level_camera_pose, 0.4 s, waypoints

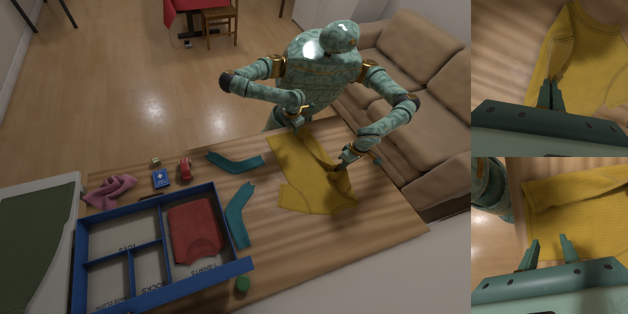R 310 796 685, 25 97 7, 45 -5 -89, 40. L 519 812 490, 2 100 -2, -87 0 -49, 3. Base. Camera 1677, 3 84 54, 100 -4 0
R578699421525597507545495411040 L630703372502600498413500451003 B500500500

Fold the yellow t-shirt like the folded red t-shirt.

L623709370502600492414498448001
